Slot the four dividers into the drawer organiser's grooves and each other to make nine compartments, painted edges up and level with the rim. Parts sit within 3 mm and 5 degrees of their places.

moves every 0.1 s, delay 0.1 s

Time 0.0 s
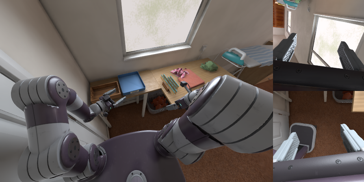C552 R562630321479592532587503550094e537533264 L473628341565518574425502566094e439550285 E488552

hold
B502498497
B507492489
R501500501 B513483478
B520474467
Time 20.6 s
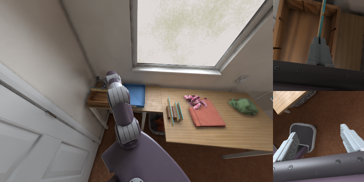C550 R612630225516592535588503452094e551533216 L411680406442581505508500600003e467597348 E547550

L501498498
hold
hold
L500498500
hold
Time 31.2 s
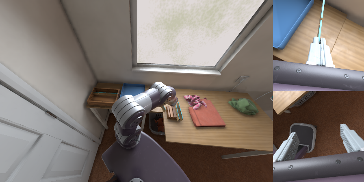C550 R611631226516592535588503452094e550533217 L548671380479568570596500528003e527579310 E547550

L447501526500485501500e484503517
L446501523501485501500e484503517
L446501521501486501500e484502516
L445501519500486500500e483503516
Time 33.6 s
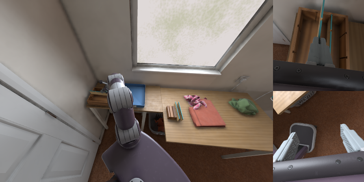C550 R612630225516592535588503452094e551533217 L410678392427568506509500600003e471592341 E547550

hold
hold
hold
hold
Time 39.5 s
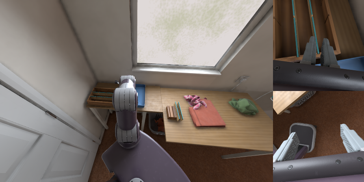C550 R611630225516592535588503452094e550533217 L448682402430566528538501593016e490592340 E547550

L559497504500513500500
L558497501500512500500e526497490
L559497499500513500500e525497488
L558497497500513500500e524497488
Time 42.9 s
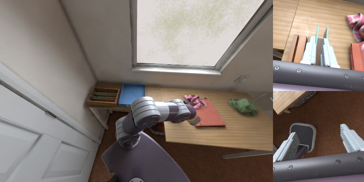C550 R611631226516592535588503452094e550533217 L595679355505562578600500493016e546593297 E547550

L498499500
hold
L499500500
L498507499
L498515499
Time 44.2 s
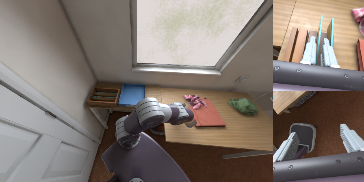C550 R611631226516592535588503452094e550533217 L594689355505562578600501493003e548600298 E547550

hold
hold
L499497500
L499489500
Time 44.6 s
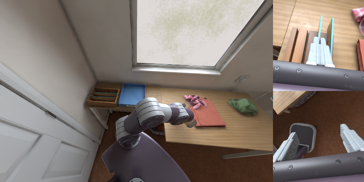C550 R611631226516592535588503452094e550533217 L594689355505562578600501493003e548600298 E547550

L499478500
L499466500
L497459502
L487465513499499500500
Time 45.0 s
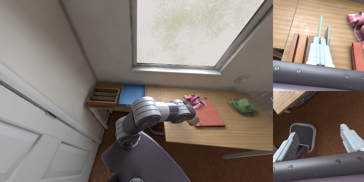C550 R611631226516592535588503452094e550533217 L594678355505562578600500493003e546593297 E547550

L477475525
L467483534497500500500
L462489538496500501500e473483518
L458494538495499501500e473488519
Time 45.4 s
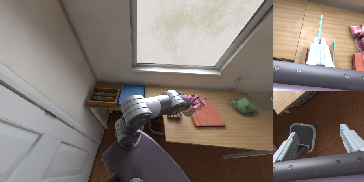C550 R611631226516592535588503452094e550533217 L584669366505565576600500493003e538582302 E547550

L456498537494499501500
L455500535494500501500
L454502534494500501500
L452502532494500501500
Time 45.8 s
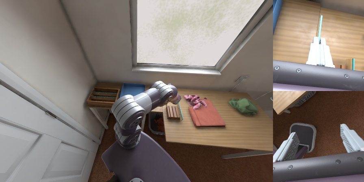C550 R611630226516592535588503452094e550533217 L563669383505573568600500493003e524576312 E547550

L451502530495500501500
L450502528495499500500
L450501526495499500500
L449501524496500501500
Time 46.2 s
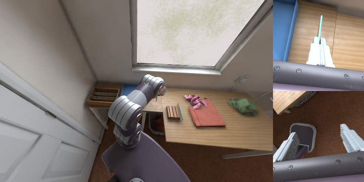C550 R611630226516592535588503452094e550533217 L543670395505578562600499493003e515573319 E547550

L448502523496500501500
L447502522497499501500
L446501520498499501500
L446501518499500501500
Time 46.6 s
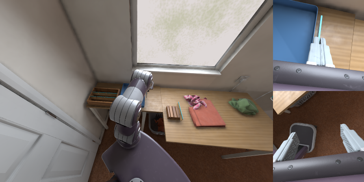C550 R611630225516592535588503452094e550533217 L520671404504581558600500493003e504572326 E547550

L445500516499500501500
L445500515
L444501513
L444501511502499500500
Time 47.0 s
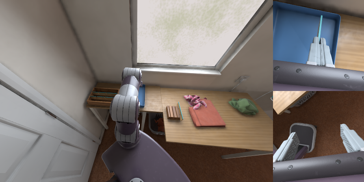C550 R611630225516592535588503452094e550533217 L497672410504582557600500493003e493573331 E547550

L444500510503500500500
L443499508504500501500
L443499506504499501500
L444500503504499500500
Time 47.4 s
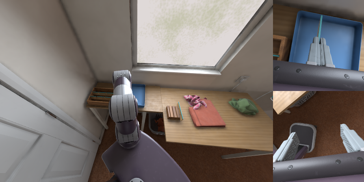C550 R611630226516592535588503452094e551533217 L473672414504579561600500493003e481578330 E547550

L443500502505500500500
L444500500506500500500
L443500498506500500500
L444499497506499501500
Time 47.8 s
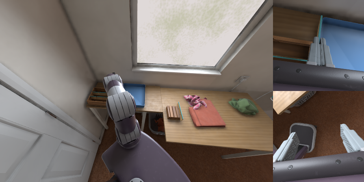C550 R611630225516592535588503452094e551533217 L449673414506574566600499492003e469584328 E547550

L444499495506499501500
L444500492506500500500
L444500490506500500500
L445501489506499500500
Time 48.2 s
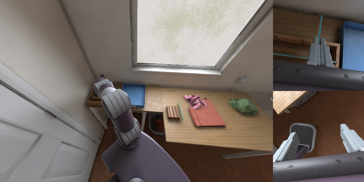C550 R612630226516592535588503452094e551533217 L425673411506569573600500492003e456591326 E547550

L446503487506499500500
L447505484505500500500
L449506483504500500500
L458507485503499500500
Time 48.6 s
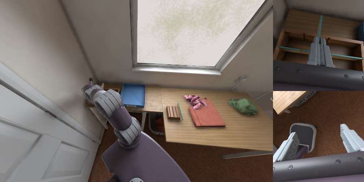C550 R612630225516592535588503452094e551533217 L402676405507563577600499492003e443601323 E547550

L470508489
L485505494501499501500
hold
hold
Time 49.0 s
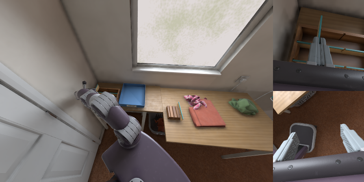C550 R612630225516592535588503452094e551533217 L394678402506562579600500493003e438605322 E547550

hold
L501499500
hold
L502500500
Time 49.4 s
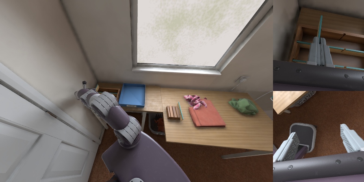C550 R612630225516592535588503452094e551533217 L394678402506562578600500493003e438605322 E547550

L504501500499500499500
L505502500
L505503500
L503504500
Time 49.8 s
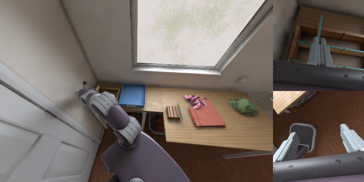C550 R612630225516592535588503452094e551533217 L395679402506562578600499493003e438605322 E547550

L501505499
L501505499
L501504500
L501504500
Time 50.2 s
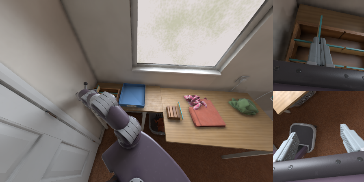C550 R612630225516592535588503452094e551533217 L395682402507562578600499493003e438607323 E547550

L501505499500500500500
L501505500
L500505500
L501504500
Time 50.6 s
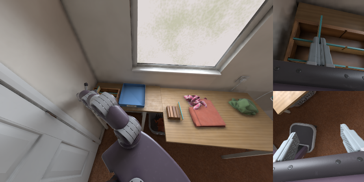C550 R612630225516592535588503452094e551533217 L395685402507562578600498493003e438610323 E547550

hold
hold
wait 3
L502498499
hold
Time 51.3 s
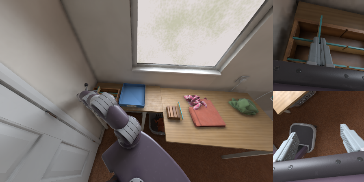C550 R612630225516592535588503452094e551533217 L396685402507562578600499493003e438610323 E547550

hold
hold
L501506500
L501514500
L501518499
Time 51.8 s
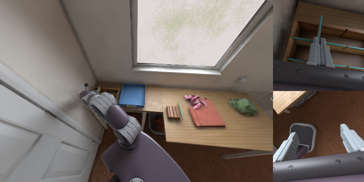C550 R612630225516592535588503452094e551533217 L396687402507562578600499492003e438612323 E547550

L501518499
L501513499
L501509499
hold
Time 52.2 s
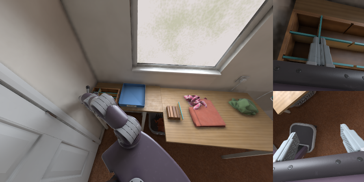C550 R612630225516592535588503452094e551533217 L396694402507562578600499492003e437618323 E547550

hold
hold
L501499500500500500515
L501499500500500500513
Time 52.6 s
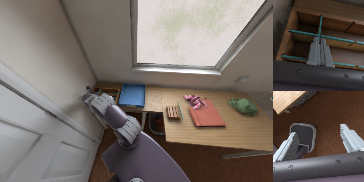C550 R612630225516592535588503452094e551533217 L396695402507562578600499493005e437618323 E547550

hold
hold
L501492499
L501479499
L510473503499500500500
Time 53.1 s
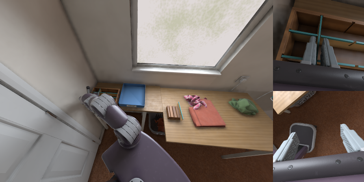C550 R612630225516592535588503452094e551533216 L396693402507562578600499493016e438615323 E547550

L526477509498500500500
L540485514496500500500
L549490517494501501500
L553494516493501501500
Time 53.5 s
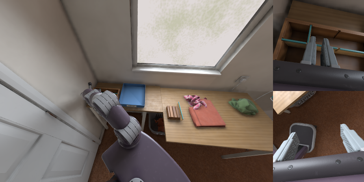C550 R612630225516592535588503452094e551533217 L405685405506564576600499493016e443606325 E547550

L555496514493500500500
L555497512492500500500
L556498510491501500500
L556498508491501500500
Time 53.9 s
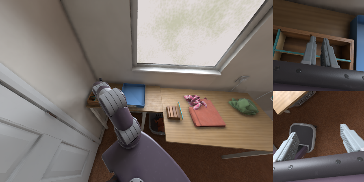C550 R612630225516592535588503452094e551533217 L430683412505573568600499493016e459594331 E547550

L557498506492500500500
L556498504492500501500
L556498502493500501500
L557498500493501500500
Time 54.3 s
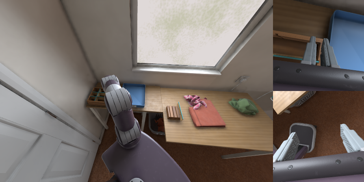C550 R611630225516592535588503452094e550533217 L450683415504580559600499493016e468587335 E547550

L557498498493501500500
L555498497494500500500
L556498495495500500500
L556498493496501500500
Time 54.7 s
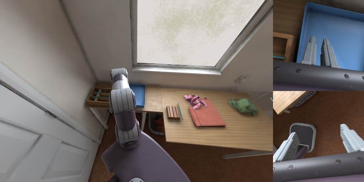C550 R611630225516592535588503452094e550533216 L477682414504586551600500493016e484578342 E547550

L556497492497501500500
L555497490498500499500
L555497489
L555497487
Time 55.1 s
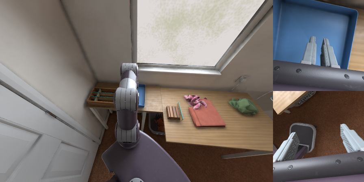C550 R611630225516592535588503452094e550533216 L497682412503588547600500493016e494574343 E547550

L554497486
L554497484501500499500
L553497482502500499500
L553496481504501499500
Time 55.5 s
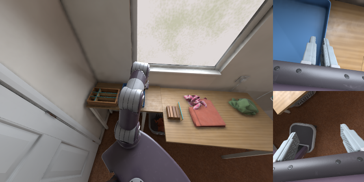C550 R611630225516592535588503452094e550533216 L523681405503588548600500494016e511572339 E547550

L552496480505501499500e531502483
L550496478505500499500
L550496476505500499500
L550496475506500499500
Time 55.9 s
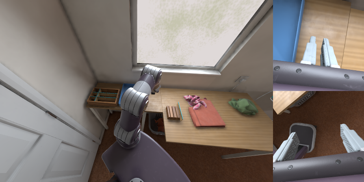C550 R611631226516592535588503452094e551533216 L545680397504584555600500493016e524574331 E547550

L548496474507500499500
L548496472508501499500
L546495470508501499500
L545495469508500499500
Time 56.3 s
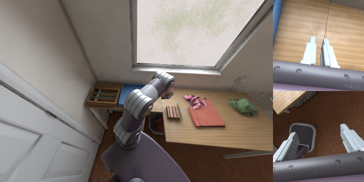C550 R611631226516592535588503452094e550533217 L566679386504577563600500493016e536576322 E547550

L544496467508500499500
L543496466508500499500
L541497464507500499500
L540498463507500499500
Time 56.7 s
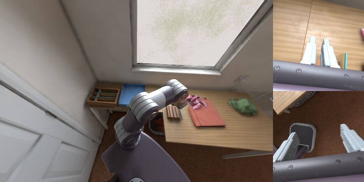C550 R611631226516592535588503452094e550533217 L584677372504569572600501494016e548581310 E547550

L538500462506501499500
L533503464504501499500
L525506471503500499500
L515506482
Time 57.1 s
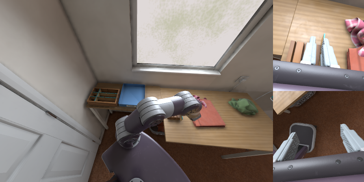C550 R611631226516592535588503452094e550533217 L600678357505563578600500493016e556588300 E547550

L505503493
hold
hold
L499499500
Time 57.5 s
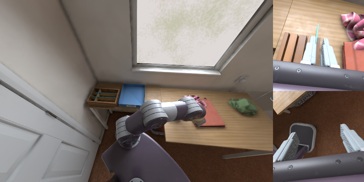C550 R611631226516592535588503452094e550533217 L603679354505562578600500494016e557589299 E547550

L499504500
L497512501
L496518501501501500500
L497521500
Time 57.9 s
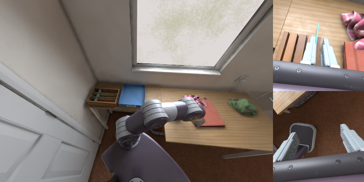C550 R611631226516592535588503452094e550533217 L602683355505562578600500493016e558593299 E547550

L499518500500500500500
L499511500
L499505500
hold
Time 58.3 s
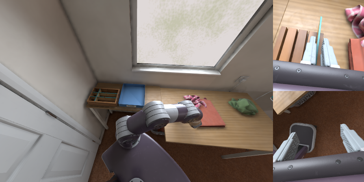C550 R611631226516592535588503452094e550533217 L602689354505562578600501493016e559597299 E547550

hold
L499499500500500500484
hold
hold
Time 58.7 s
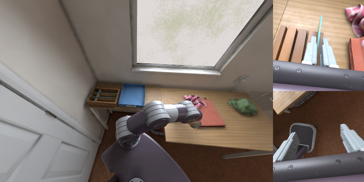C550 R611631226516592535588503452094e550533217 L602690355505562578600501493003e560598299 E547550

hold
L498497500
L498489500
L499478500
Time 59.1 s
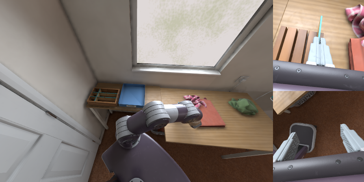C550 R611631226516592535588503452094e550533217 L602688354505562578600501493003e559596299 E547550

L499466500
L497459501
L488464511497499500500
L477472522495499500500
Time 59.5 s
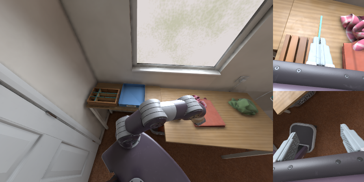C550 R611631226516592535588503452094e550533217 L600674356505563577600500493003e554583300 E547550

L468481531493499501500
L462486535492498501500
L458490536492498501500
L456492534492499501500
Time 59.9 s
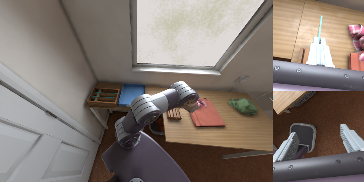C550 R611631226516592535588503452094e550533217 L588668368504570571600500494003e547574307 E547550

L455496532492500501500
L455499531493500500500
L453501530493500500500
L452502529494500501500
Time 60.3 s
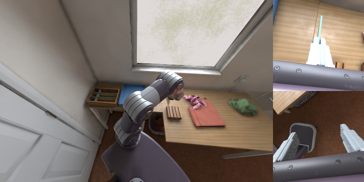C550 R611631226516592535588503452094e551533217 L567667383504579561600499494003e532566319 E547550

L451502527495500501500
L450502525495500501500
L449502523496500501500
L449502521496500500500
